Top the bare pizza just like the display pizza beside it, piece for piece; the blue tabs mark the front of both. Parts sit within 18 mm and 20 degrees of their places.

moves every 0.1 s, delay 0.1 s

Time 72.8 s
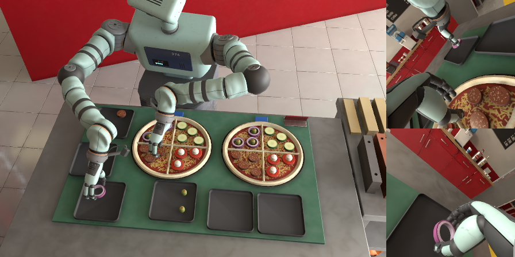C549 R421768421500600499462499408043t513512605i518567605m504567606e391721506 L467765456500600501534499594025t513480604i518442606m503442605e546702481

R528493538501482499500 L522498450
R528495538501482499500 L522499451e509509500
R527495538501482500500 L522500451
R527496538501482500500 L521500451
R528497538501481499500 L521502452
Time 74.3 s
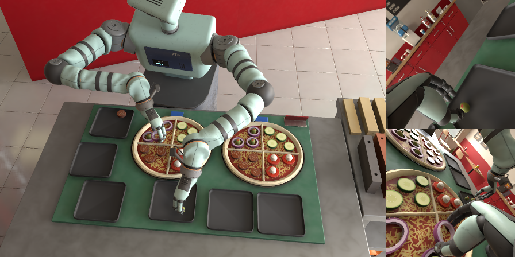C549 R465770481500600499559500419042t513512605i518566605m504567606e378720512 L488769407500600500534500594025t513480604i518441606m503442605e551716479

R508514512500495499500
R502510505500498500500
R500505502
hold
hold
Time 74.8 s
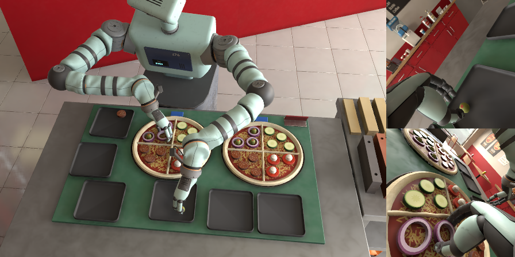C549 R469776485500600500564500423042t513512605i518566605m504567606e380726511 L488769407500600500534500594025t513480604i518441606m503442605e551716479

hold
Rt500502500i500499500 L499507502
R500499501t499500500i500499500m500499500 L498515502t500496500i499503500m500503500
Rt500499500i500501500m500501500 L498514502i499503499m501502499
Rt500498500i500502500m500502500 L499510501t500496499
R499497501t500498500i500503500m500503500 L500505502t500496500i500505500m500505500
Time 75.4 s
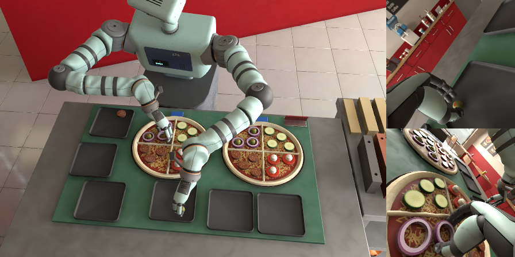C549 R469776485500600500564500423044t512511605i518567605m504567606e380726511 L487775408500600500534500594020t513477604i517444605m503444605e551718479

R499495501t500497500i500503500m500503500 L500501502t500496500i500503500m500504500
R500490502t500498500 Li500503500m500504500
R499487502500499500500t500503500i500498500m500497500 L500497501t500501500i500504500m500504500
R493485505500496500500t501505500m500498500 L500493502m500499500
R487484510500492500500t500502500i500498500m500498500 L499487504500501500500t500498500i500499500m500500499
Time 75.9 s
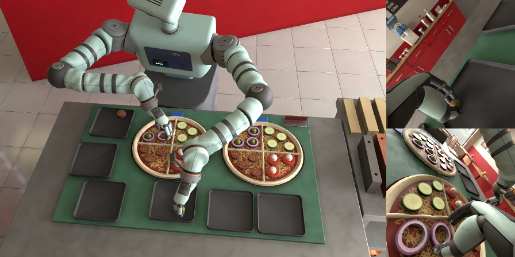C549 R468772486500600500565500424046t512510605i518569605m504569606e379724511 L487776408500600500534500594014t513475605i517449605m503449605e551719478

R483486513500489500500t500502500i500498500m500498500 L496480515500506500500t500494499i500499500
R480490514500488500500t500500499i500499500 L493478528500511500500m500501500
R480492515500487500500t500500499 L491481537500514500500t500496499i500502499
R480494515500487500500t500499500 L490485542500516500500m500502500e515489508
R479495515501487500500 L490490545500517500500m500503499
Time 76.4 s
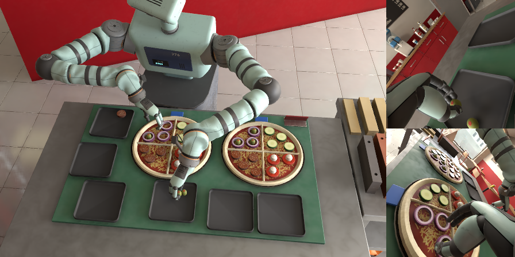C549 R458766493500600499580499440042t513512604i518567605m504567606e368721519 L484767420500600499550501587012t513473604i518448605m503447605e557714481

R479496515501487500500 L489492546501518500500
R479497514500487500500 L489494545501518500500
R479498514500486500500t500501500 L489496546501517500500
R479498515500486501500 L489498546501517500500
R479498515500487501500 L489498546501517500500
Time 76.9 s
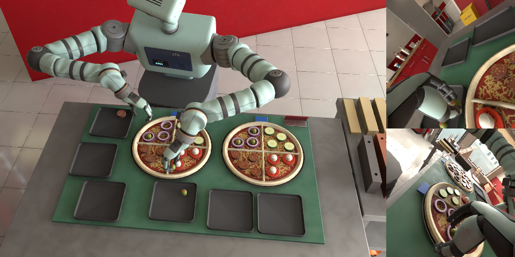C549 R447765500501600500593499463043t513511604i518567605m504567606e356722531 L478764444500600499575501567012t513473604i518448605m503448605e565711486

R480499515501487500500 L490500546501517500500
R480500515501487500500 L489501546501518500500
R479501515500487501500 L489502546501518500500
R479502515500486501500 L489504546501517500500e497500498
R480502514500486500500 L490507545501517500500
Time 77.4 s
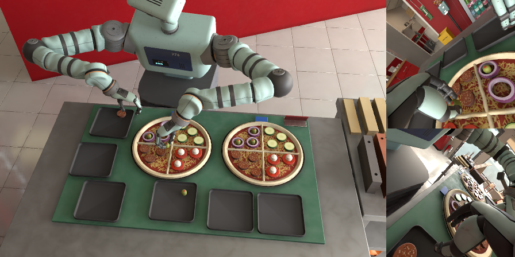C549 R435766508500600500599500487042t513512604i518567605m504567606e349722543 L473765468500600499592500539012t513473604i518448605m503448605e567711487

R480503514500487500500 L490510543501517500500
R482505513501489501500 L492514533500513500500
R484507511501491501500 L495515522500508500500
R490507507500495500500 L498513512
R496505504500498500500 L500509505
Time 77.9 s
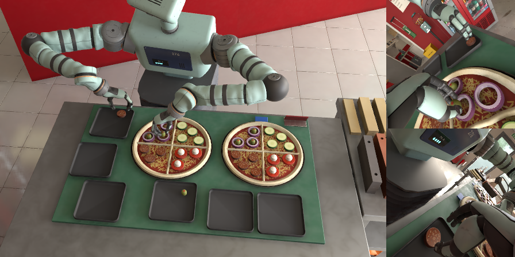C549 R425769514500600500600500507042t513512604i518567605m504567606e345723554 L468772485500600499598500517012t513473604i518448605m503448605e564714484

R499502502 L501504502
hold
hold
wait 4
R501499500 L501499500
hold
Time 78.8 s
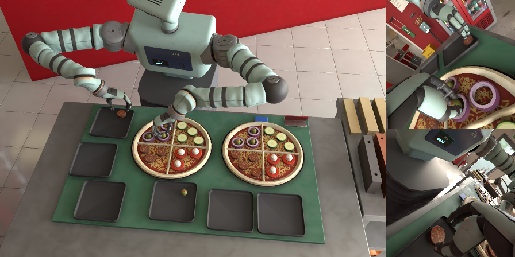C549 R424770515500600500600500508042t513512604i518567605m504567606e344723555 L468774486500600500598500517012t513473604i518448605m503448605e563716484

R501498501
hold
R501500501 Lt500498499i500501500
R501507501 Lt500499500i500501500m500501500
R501514502t500502500i500498500m500498500 Lt500501500i500499500m500499500
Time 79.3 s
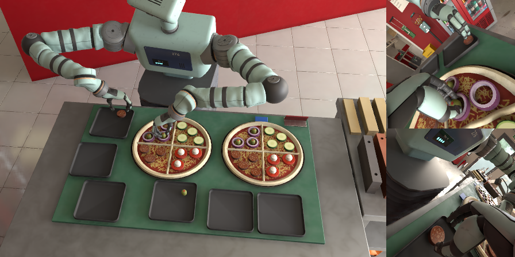C549 R425771515500600500600500508042t513512604i518567605m504567606e344724555 L468774486500600500598500517012t513473604i518448605m503448605e563716484

R501514502t500504500i500497500m500498499 Lt500501500i500498500m500498500
R501510501t500502500i500498500m500497500 Lt500502500i500497500m500498500
R501505501t500505500i500495500m500495500 L501497502i500498500
Ri500495500m500495500 L501495501t500502500i500499500m500499500
R501493501t500504500i500494500m500495500 L501491501m500499500
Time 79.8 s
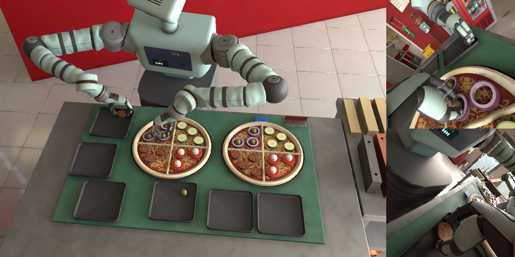C549 R425777515500600500600500508034t513516604i518562606m504562605e344727554 L469774486500600500598500517017t513475604i518446605m503446605e564716484

R502486498500502500500t500501500i500499500m500499500 L501487499t500503500i500498500m500497500
R509480487500507500500t500503499i500498499 L504485490500498500500t500504500i500496500m500496500
R518477475500512501500 L507485480500495500500
R524481467500516501500t500505499i500497499m500498499 L510488471500493500500
R526487463499518500500i500497500e517497466 L513491465500491500500
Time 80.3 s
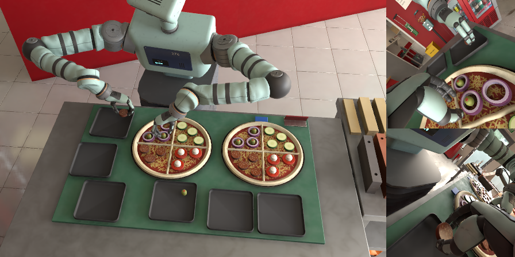C549 R430769507500600501600501495031t513517604i518561605m504560606e346725549 L470768480500600500597500522025t512479604i518442605m503442605e566712486

R527490461499519499500e520498465 L513493463500490500500
R527492461499519500500e522498465 L513495462500490500500
R528495461499518500500e525499465 L513496462499490500500
R528497460499518500500e527498467 L513496462499490500500
R527498461499519500500 L514498462499490500500
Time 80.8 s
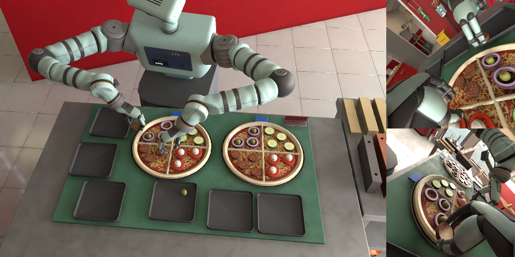C549 R445765485500600501592501462030t512517604i518560606m504560605e357723530 L477765458500600500592500540025t512480604i518442605m503442605e569712488

R527499461499519499500 L513499462499490500500
R527502461498518499500 L513499462499490500500
R527504461498518500500 L512500462499490500500
R527506461499519500500 L512501464499491500500
R525509463499518500500 L512503466499491500500e491504494
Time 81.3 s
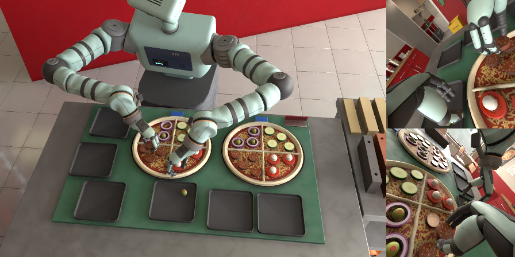C549 R460767464500600501574501433030t512517604i518560606m504560605e375722514 L485766436500600500583500556025t512480604i518442605m503442605e568714487

R520513470498515500500 L510504472500493500500
R515516479498510500500 L507504479499495500500
R507515490499505500500 L503504488499497500500
R501511498 L501503494
R499505501t501504500
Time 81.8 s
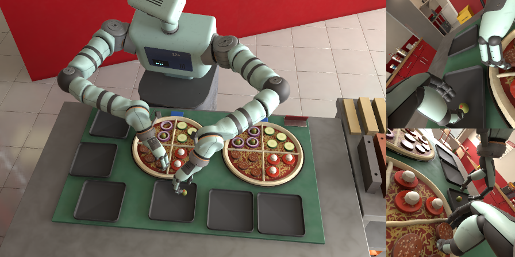C549 R468775451500600501559501420030t512517604i518560606m504560605e389725506 L489769424500600500577500564025t512480604i518442605m503442605e565716484

L499499501
R500499502
hold
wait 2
R499498501 L499498502
R498498502
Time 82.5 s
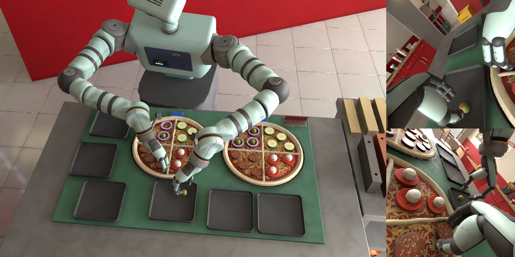C549 R468776451500600500560500420030t513517605i518560606m504560605e389726506 L489769423500600500577500564025t512480604i518442605m503442605e564717484

L499498502
hold
hold
R500499501t501503500m500499500 L499506501
Rt500501500i500499500 L499514501t500497500i500502500m500503500
R499499501t500499500i500501500m500501500 L500515502i500501500m500501500
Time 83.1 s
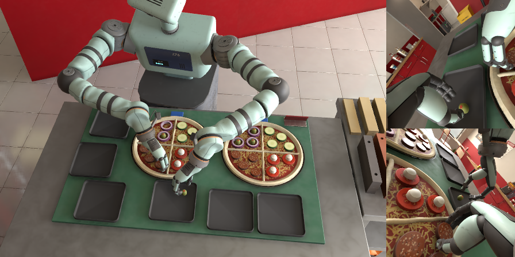C549 R468776451500600500559500420030t513517605i518560606m504560605e389726506 L489771424500600500577500564025t512480604i518442605m503442605e564717484

Rt500499500i500502500m500502500 L500510502t501496500i500501500m500501500
R500497502t500498500i500502500m500503500 L499505502t500496500i500503500m500504500
R500495502t500497500i500503500m500503500 L499501501t500496500i500509500m500505500
R499491501t500498500i500503500m500503500 Lt500496500i500504500m500505500
R498487501 Lt500496500i500504500m500505500
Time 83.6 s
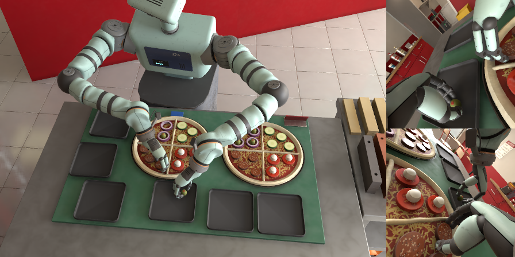C549 R468775451500600500560500420036t513515605i518563606m504563605e389726506 L489776424500600500577500564016t513475604i518446605m503446605e564720484

R496480502t500494500i500506500m500507500 L499493502t500498499i500501499m500500499
R492475503t500493500i500507500m500507500 L499487505500501499500t500497499m500500499
R484471503m500506500 L496481515500506499500t500495499i500503500m500502500
R476471504 L493478526500511500500i500503500m500503500
R471473505 L491480535500514500500t500496499
